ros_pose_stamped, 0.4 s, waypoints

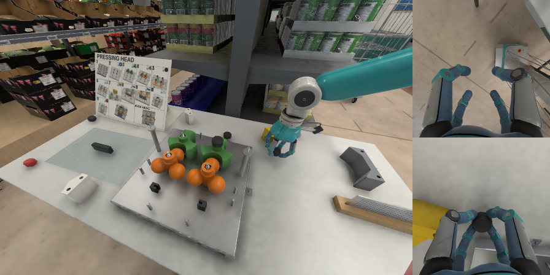R 350 -402 857, -1 1 -100, -19 98 1, 28, tips 0 -19 123, 21 0 123, 0 22 123, -20 0 123. L 271 421 1014, 1 0 -100, 67 -74 1, 54, tips 0 34 123, 33 0 123, 0 -34 123, -33 0 123. Base. Head -25 42. Camera 152 -35 1223, 67 -31 -67, -42 -91 0
right_pose: {position: {x: 0.3504, y: -0.4024, z: 0.8574}, orientation: {x: 0.094, y: -0.996, z: -0.004, w: 0.005}}
right_gripper: {position: 0.0275}
right_thumb: {thumb_x: 0.0000, thumb_y: -0.0188, thumb_z: 0.1226}
right_index: {index_x: 0.0209, index_y: 0.0000, index_z: 0.1226}
right_middle: {middle_x: 0.0000, middle_y: 0.0221, middle_z: 0.1225}
right_ring: {ring_x: -0.0200, ring_y: 0.0000, ring_z: 0.1229}
left_pose: {position: {x: 0.2714, y: 0.4209, z: 1.0140}, orientation: {x: 0.933, y: 0.361, z: 0.005, w: 0.003}}
left_gripper: {position: 0.0539}
left_thumb: {thumb_x: 0.0000, thumb_y: 0.0338, thumb_z: 0.1229}
left_index: {index_x: 0.0333, index_y: 0.0000, index_z: 0.1230}
left_middle: {middle_x: 0.0000, middle_y: -0.0336, middle_z: 0.1231}
left_ring: {ring_x: -0.0332, ring_y: 0.0000, ring_z: 0.1230}
base: {forward: 0.0000, left: 0.0000, turn_left: 0.000}
head: {pan: -0.436, tilt: 0.731}

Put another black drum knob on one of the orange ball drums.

right_pose: {position: {x: 0.3574, y: -0.3877, z: 0.8860}, orientation: {x: 0.182, y: -0.983, z: -0.006, w: 0.004}}
right_gripper: {position: 0.0128}
right_thumb: {thumb_x: 0.0000, thumb_y: -0.0019, thumb_z: 0.1137}
right_index: {index_x: -0.0031, index_y: 0.0000, index_z: 0.1096}
right_middle: {middle_x: 0.0000, middle_y: -0.0029, middle_z: 0.1095}
right_ring: {ring_x: 0.0053, ring_y: 0.0000, ring_z: 0.1089}
left_pose: {position: {x: 0.2716, y: 0.4210, z: 1.0140}, orientation: {x: 0.933, y: 0.361, z: 0.005, w: 0.003}}
left_gripper: {position: 0.0540}
left_thumb: {thumb_x: 0.0000, thumb_y: 0.0331, thumb_z: 0.1230}
left_middle: {middle_x: 0.0000, middle_y: -0.0331, middle_z: 0.1232}
left_ring: {ring_x: -0.0331, ring_y: 0.0000, ring_z: 0.1232}
head: {pan: -0.434, tilt: 0.732}
